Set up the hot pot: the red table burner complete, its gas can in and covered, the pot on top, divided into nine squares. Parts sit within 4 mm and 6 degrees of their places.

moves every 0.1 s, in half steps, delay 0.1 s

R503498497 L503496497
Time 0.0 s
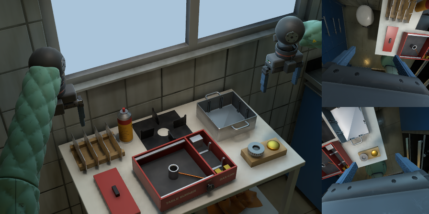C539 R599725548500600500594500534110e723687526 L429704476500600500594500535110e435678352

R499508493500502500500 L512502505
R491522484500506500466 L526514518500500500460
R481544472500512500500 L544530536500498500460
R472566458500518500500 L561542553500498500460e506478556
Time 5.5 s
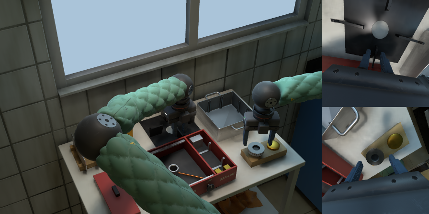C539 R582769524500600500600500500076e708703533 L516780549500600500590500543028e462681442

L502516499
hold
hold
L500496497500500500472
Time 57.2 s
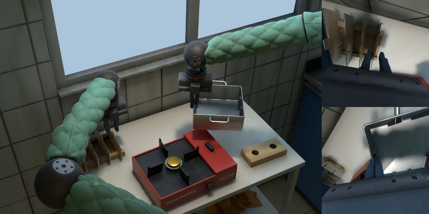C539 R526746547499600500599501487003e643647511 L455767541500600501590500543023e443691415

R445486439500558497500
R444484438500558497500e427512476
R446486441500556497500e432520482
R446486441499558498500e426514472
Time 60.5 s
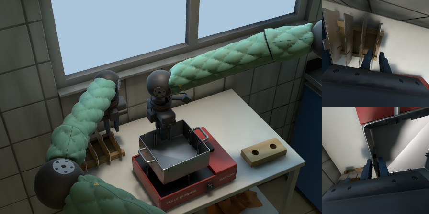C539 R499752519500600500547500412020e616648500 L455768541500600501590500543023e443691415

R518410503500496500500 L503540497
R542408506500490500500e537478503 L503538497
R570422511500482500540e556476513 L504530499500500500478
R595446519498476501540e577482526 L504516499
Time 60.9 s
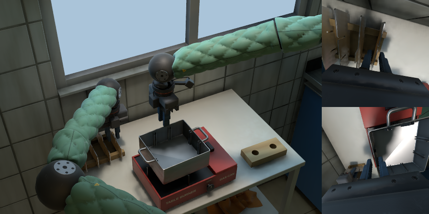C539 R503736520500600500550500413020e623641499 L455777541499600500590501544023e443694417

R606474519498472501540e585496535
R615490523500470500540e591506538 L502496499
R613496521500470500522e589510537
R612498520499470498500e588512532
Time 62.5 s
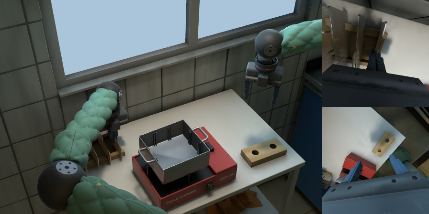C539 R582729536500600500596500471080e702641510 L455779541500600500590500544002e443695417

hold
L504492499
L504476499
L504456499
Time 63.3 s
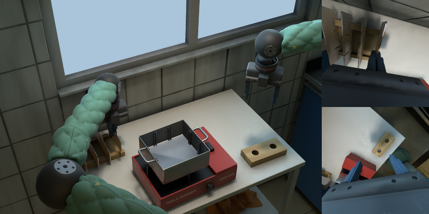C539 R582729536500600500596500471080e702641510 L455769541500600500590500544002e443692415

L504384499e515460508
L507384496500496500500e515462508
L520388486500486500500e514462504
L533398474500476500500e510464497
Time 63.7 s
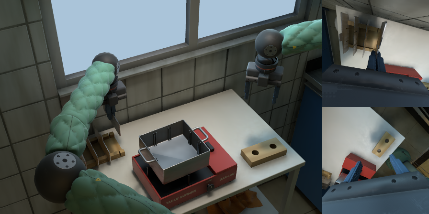C539 R582729536500600500596500471080e702641510 L455747541500600500590500544002e444683413

L551418458500460500500e505466485
L567446445500448500500e500474479
L576472438500440500500e496482474
L577488436499440498500e496484474
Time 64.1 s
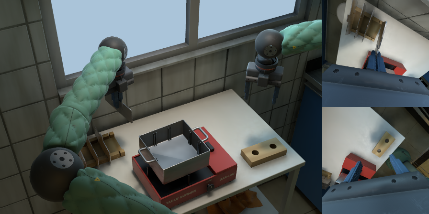C539 R582729536500600500596500471080e702642510 L465731533499600500575500566002e444675407

L580496437499438498500
L581496435499436498500
L580494437500438500500e500486482
L579494435500438500500e503480482
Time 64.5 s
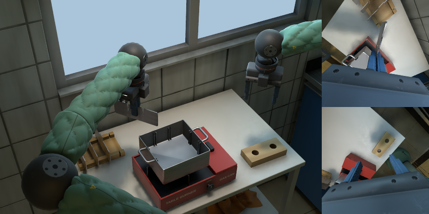C539 R582729536500600500596500471080e702642510 L480730520499600500539500592002e443671399

L579494435500438500500e503482485
L580496437499438498500e504482486
L580496437499438498500e506478489
L577496439500440500500
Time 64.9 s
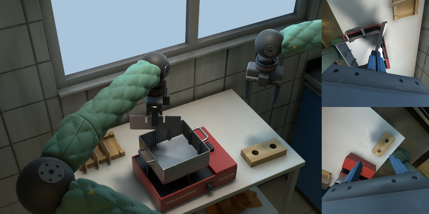C539 R582729536500600500596500471080e702642510 L496730507499600500496500600002e443666392

L569500446500446500500
L557510453500456500500
L536522472499472498500
L520532486499486498500
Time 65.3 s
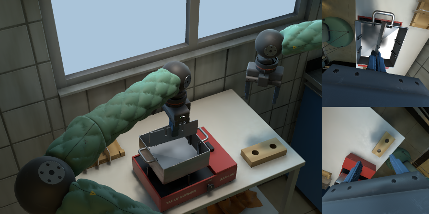C539 R582729536500600500596500471080e702642510 L510730496499600500459500591002e444662389

L506522495
L503506497
hold
hold
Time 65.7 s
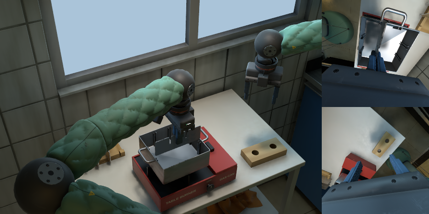C539 R581729536500600500596500471080e702642510 L512735494500600499454501589002e443664389

L504496499501498502500
Le503496510
L503502500
L503506500
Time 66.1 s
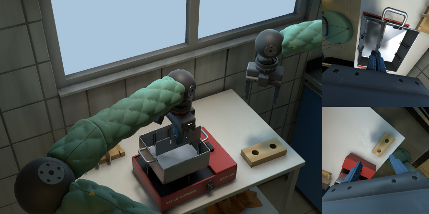C539 R582729536500600500596500471080e702642510 L512735494499600500453500588002e444663389

L503508500
L503508500
L503508497
L503508497
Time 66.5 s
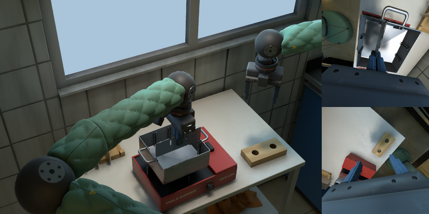C539 R582729536500600500596500471080e702642510 L512737495499600500453500588002e444664390

L503508497
L502508499
L502510499
L503508500
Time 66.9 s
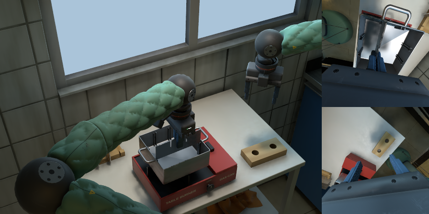C539 R582729536500600500596500471080e702642510 L512740495499600500453500588002e443665390

L504508499
L503508497
L503508497
L502508499
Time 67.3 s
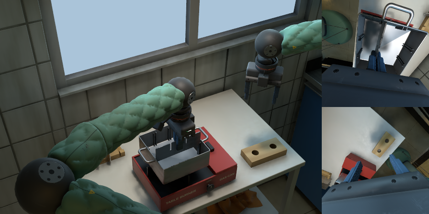C539 R582729536500600500596500471080e702642510 L512743495499600500453500588002e443666391

L503508500e502504514
L504508499e502504514
L504508499e502504514
L503508497e500504513
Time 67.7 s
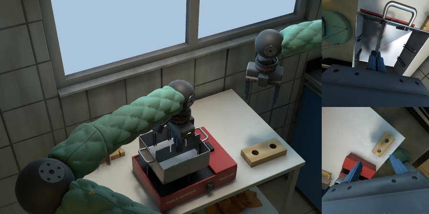C539 R582729536500600500596500471080e702642510 L512745495500600500453500588002e443666392

L503508497e500506513
L502508499e500506513
L502510499e500508513
L503508500e499504511
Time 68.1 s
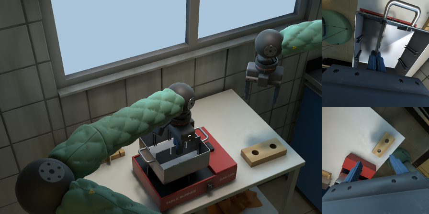C539 R582729536500600500596500471080e702642510 L512747495500600500453500588002e443667392

L504508499
L503508497
L503508497
L502508499
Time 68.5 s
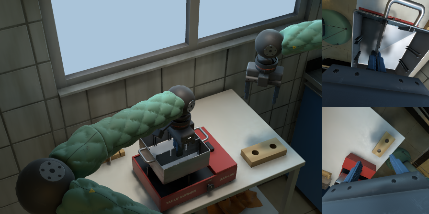C539 R582729536500600500596500471080e702642510 L512750495499600500453500588002e443667393

L503508500
L502508499
L502506499
L502506499500500500516
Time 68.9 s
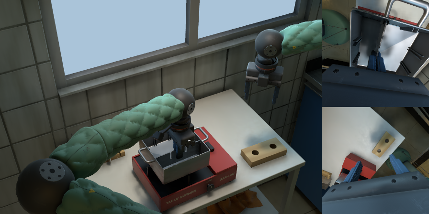C539 R582729536500600500596500471080e702642510 L512752495500600500453500588002e442669393

L504504499
hold
L502496499
hold
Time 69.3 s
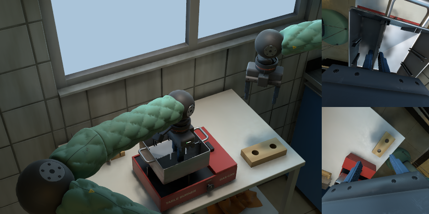C539 R582729536500600500596500471080e702642510 L512754495500600500453500588018e442669394

L502496499
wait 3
L503478497
L502454499
L498426501500502500500
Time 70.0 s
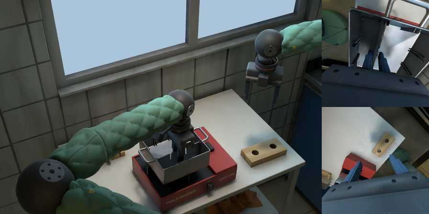C539 R582729536500600500596500471080e702642510 L512753495500600500453500588018e442669393

L491414505500508500500e509476495
L472416513500520500500
L451434523500532500504
L427468534500544500500
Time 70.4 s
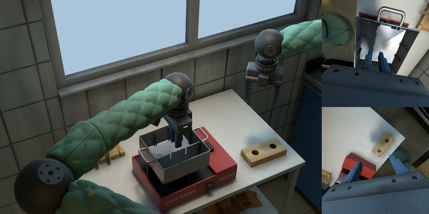C539 R582729536500600500596500471080e702641510 L509737496500600500459500591018e443665389

L407494543500554500500
L402512545498558501500e490532516
L403516547500560503500e494528521
L404516545501560502500e495530525
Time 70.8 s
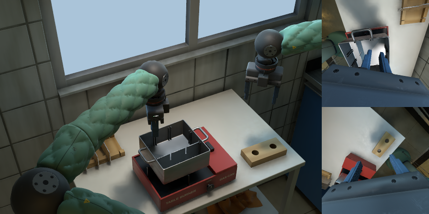C539 R581729536500600500596500471080e702642510 L491734504500600499494501600022e440670389

L405518542500560500500e495530525
L403518544501560502500
L403518547501560502500
L401518548501562502500
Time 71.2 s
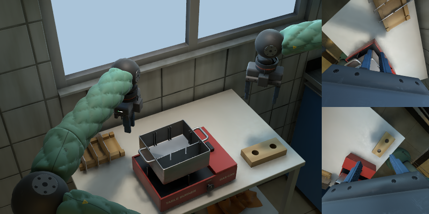C539 R582729536500600500596500471080e702642510 L471738514500600500536500593022e439676391

L401518548501562502500e505524546
L404524545501560502500e508522549
L410530543501556502500
L423546537500548503500
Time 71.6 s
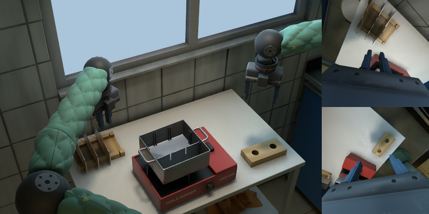C539 R581729536500600500596500471080e702642510 L450743524500600500572500570022e439681397

L440562528500538503500
L462574517501526502500e503538540
L478574508501516502500e502536533
L491564505e504532529
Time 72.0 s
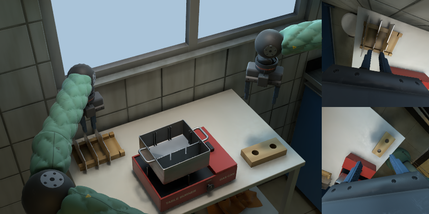C539 R581729536500600500596500471080e702642510 L436756530500600499588500547022e439688403

L498550501e504528526
L503526500500500500500e505516525
hold
hold
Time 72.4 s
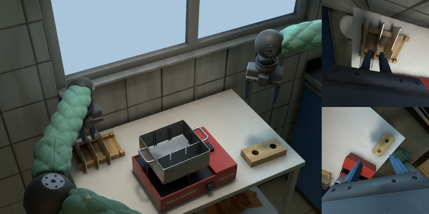C539 R582729536500600500596500471080e703642510 L435767531500600499590501544022e438692404

L503496497
hold
hold
L503510500
L503524500
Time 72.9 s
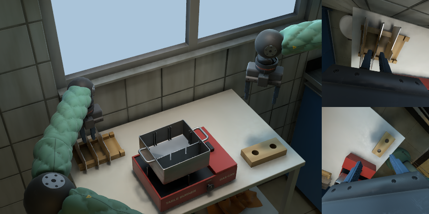C539 R582729536500600500596500471080e702641510 L435767531500600500590501544022e438692405

L503538500
L504542499
L504538499
L502528499
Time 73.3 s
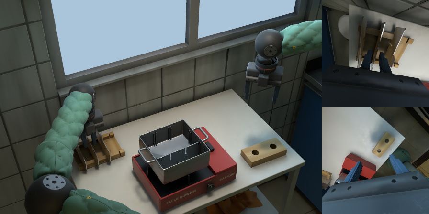C539 R582729536500600500596500471080e702642510 L435775531500600499590501544022e438695406

L502516499
hold
hold
L503494497500500500478
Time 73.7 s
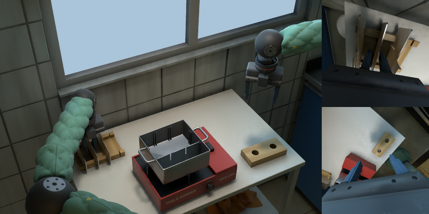C539 R582729536500600500596500471080e702641510 L435780531500600499590501544022e438697406

hold
hold
hold
hold
